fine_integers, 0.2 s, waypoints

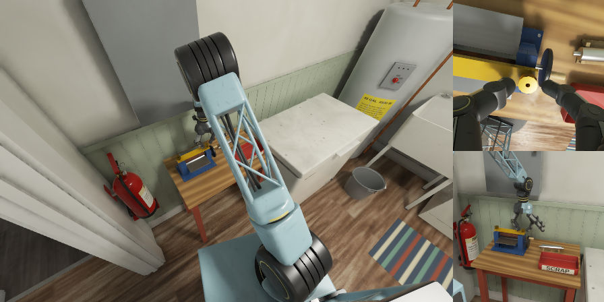R 758 101 164, 0 1 -100, 44 -90 -1, 36, tips 0 -30 176, 30 124 157, 0 29 179, -30 124 157. Camera 16 182 917, 64 -18 -75, -27 -96 0
75798,10067,16403,-30529,-7125,-66,3573,0,-3035,17590,3035,12444,15677,0,2868,17851,-3034,12434,15686

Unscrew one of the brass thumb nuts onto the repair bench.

75832,10179,16385,-31316,-484,34,3507,0,-3038,17599,3034,12371,15743,0,2843,17849,-3034,12383,15741
